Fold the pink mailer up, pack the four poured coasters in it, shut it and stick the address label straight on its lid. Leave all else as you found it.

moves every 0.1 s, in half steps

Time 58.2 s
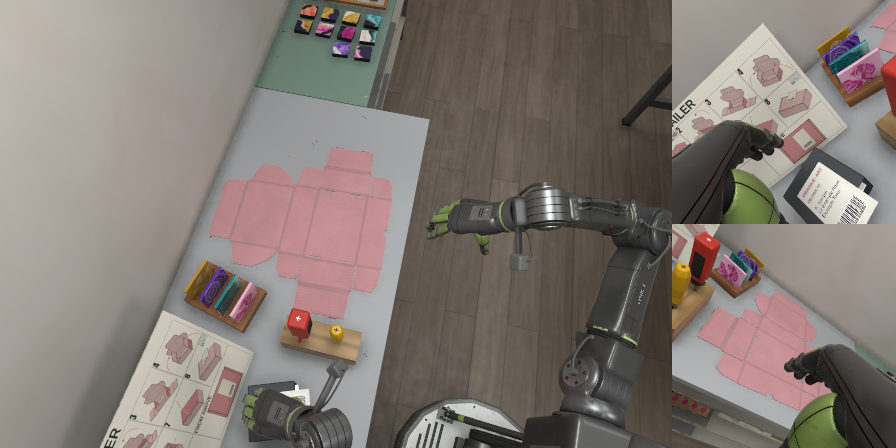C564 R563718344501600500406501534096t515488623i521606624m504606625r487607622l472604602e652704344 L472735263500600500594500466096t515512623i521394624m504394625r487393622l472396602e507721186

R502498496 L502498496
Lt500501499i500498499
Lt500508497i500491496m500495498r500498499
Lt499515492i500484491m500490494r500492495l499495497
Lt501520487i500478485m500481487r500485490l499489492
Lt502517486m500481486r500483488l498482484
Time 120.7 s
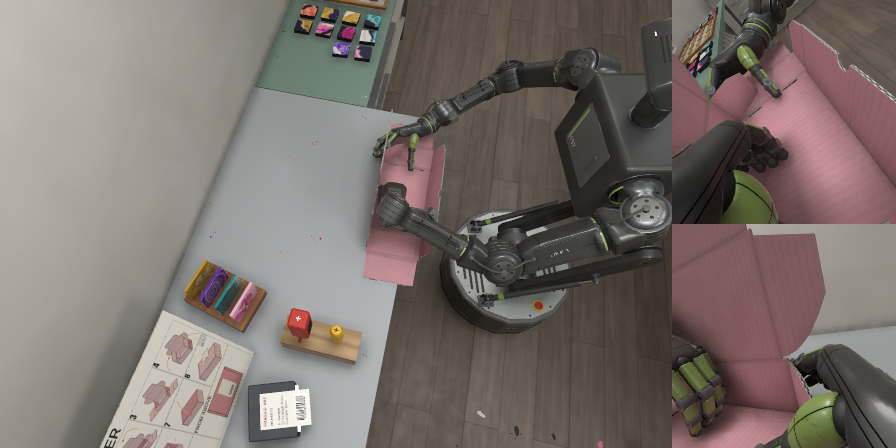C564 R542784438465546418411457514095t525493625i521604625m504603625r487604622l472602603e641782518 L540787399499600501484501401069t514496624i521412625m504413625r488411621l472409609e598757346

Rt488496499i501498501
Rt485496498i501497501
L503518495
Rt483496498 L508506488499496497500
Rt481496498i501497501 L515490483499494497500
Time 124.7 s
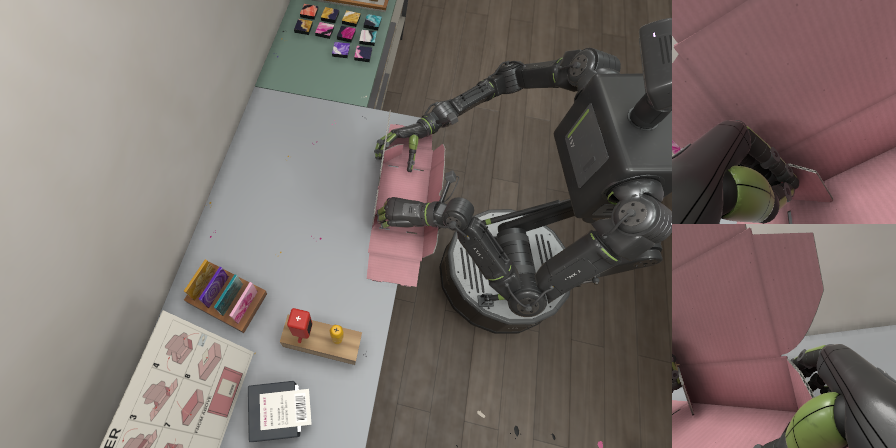C564 R542785437465546418411457514086t527497625i521597625m504598625r488592622l472593607e641782518 L533777391468592524593535489000t513453622i521449625m503451624r488449622l473447610e620782333

Lt504482491i500513495m501505498
R501510498 Lt503491495i500508497m501502499
Lt501500499i499502499m501500500
L501500485506500496500t500505501i498498501m501499501
L502506452525500490500
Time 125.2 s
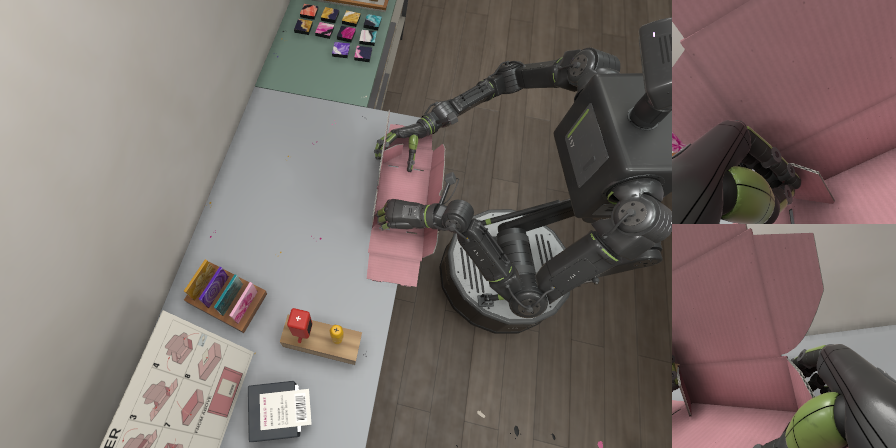C564 R542785437465545418411457514086t527496625i520597625m504598625r488592622l472593607e641782517 L533777390469591526593535489000t513454622i523450625m504450625r488449622l473447610e621782332

L506504422530504481500
L513490412509510469500t500502500
L527472417492514462500m499500500
L545460420493512465500
L566462424501510471500
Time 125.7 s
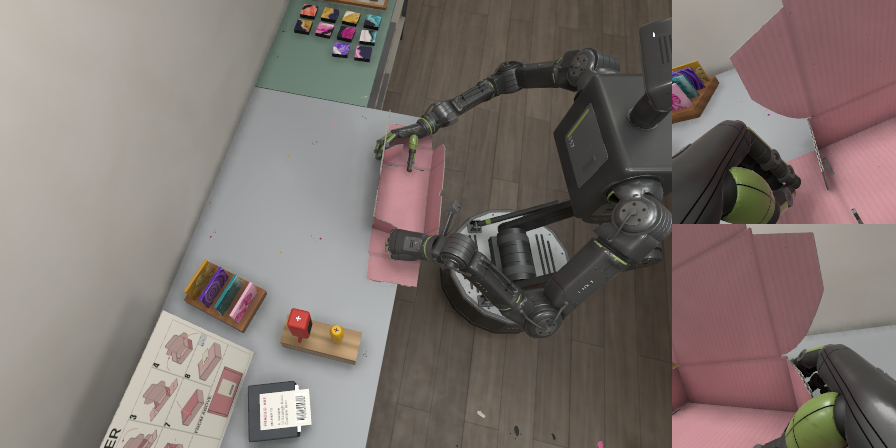C564 R541785437465545418411457514086t527496625i520597625m504598625r488592622l472593607e641782518 L542772367499594535598507484000t513456622i522450626m503450626r488449622l473447610e622773318

L582472432506508480500
L591490445508504488500
L595512463508502493500
L587526484507500495500m501500500
L561536509
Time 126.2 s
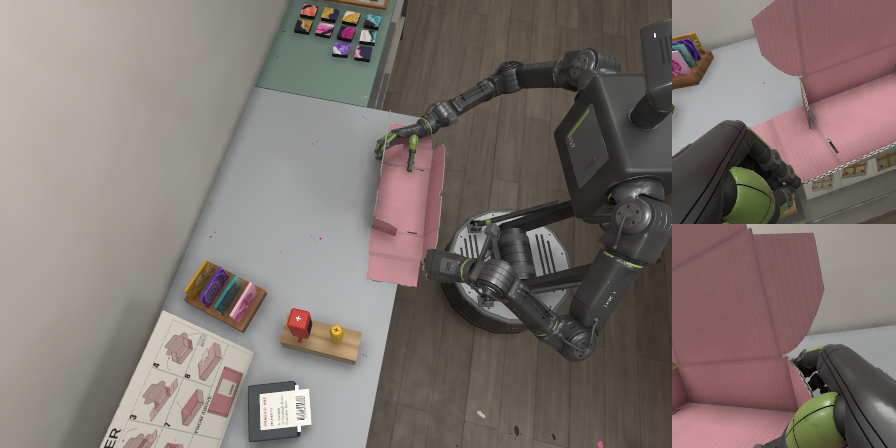C564 R542785437465546418411457514085t527497625i520597625m504598625r488592622l472593607e641782518 L565773357507591541598500481000t513456622i522450626m503450626r488449622l473447610e639773304

L532538525
L503534533
L478524529m500501499
L456512525
L445502524497502501500
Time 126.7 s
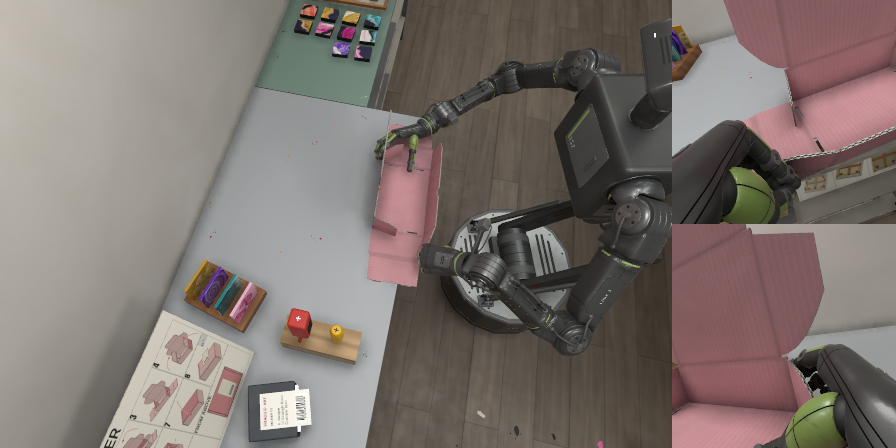C564 R542785437465546418411457514085t526497625i520597625m504598625r488592622l472593607e641782518 L561780364508591541598500481000t513457622i522450626m503450625r488449622l473447610e639777308

L443498527493502501500
L451494535487500503500
L465490547484498505500
L482488558481500506500
L499486564479500505500
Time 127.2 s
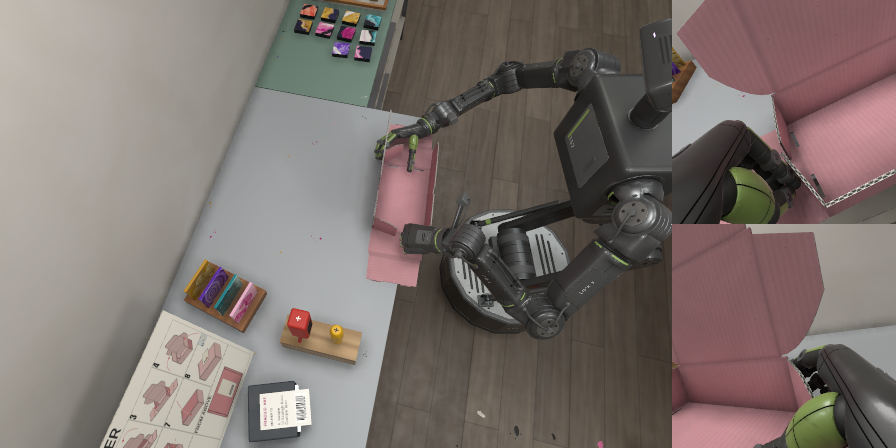C564 R542785437465546418411457514085t527497625i520597625m504598625r488592622l472593607e641782518 L551778376506596528598500480000t513457622i522450626m503450625r488449622l473447610e624775317

L510486564480500503500
L520488557483500503500
L513492531492500503500
L487500478507500499500
L468504430519504498500t501504501i501497501m500499501r499498501l499498501
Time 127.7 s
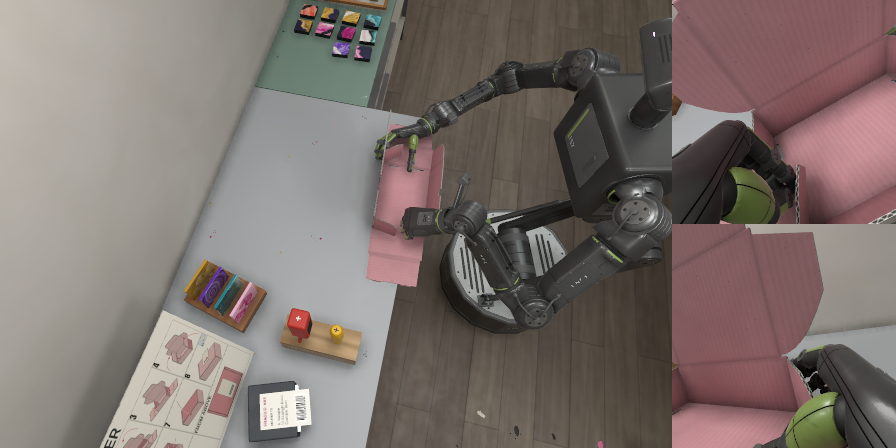C564 R542785437465545418411457514086t527497625i520597625m504598625r488592622l472593607e641782517 L551777381505597523598500480000t513457622i522449626m503450625r488449622l473447610e618773323

L469498408517510502500t500527505i502473504m498473504r497473504l494477502
L490494401512522508500t499559498i502445498m497440497r497441496l493450493
L529496398505536516500t500566489i500435488m501431487r498437489l500441481
L558502399504544522500t500549486i499453486m502453485r502458488l503461482e593500428
L569508409504544527500t500524488i497475488r504483492l504483488e602506440
